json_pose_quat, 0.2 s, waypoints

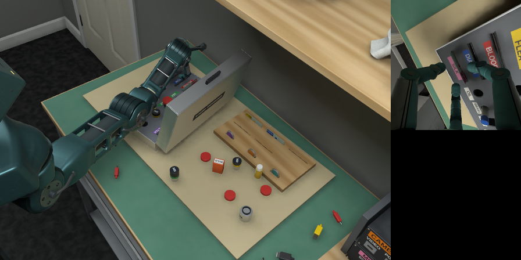R 674 404 941, 8 36 -93, -66 -68 -32, 45, tips 0 -30 153, 28 16 153, -27 15 153. Base. Camera 92 -593 1900, 38 55 -75, 83 -55 1
{"arm": {"position": [0.674, 0.404, 0.941], "rotation": [0.187, -0.915, 0.355, 0.030], "gripper": 0.045, "thumb": [0.000, -0.030, 0.153], "index": [0.028, 0.016, 0.153], "middle": [-0.027, 0.015, 0.153]}, "base": [0.000, 0.000, 0.000]}

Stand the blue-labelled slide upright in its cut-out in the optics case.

{"arm": {"position": [0.681, 0.399, 0.951], "rotation": [0.187, -0.913, 0.361, 0.026], "gripper": 0.031, "thumb": [0.000, -0.021, 0.153], "index": [0.020, 0.011, 0.153], "middle": [-0.019, 0.011, 0.153]}}
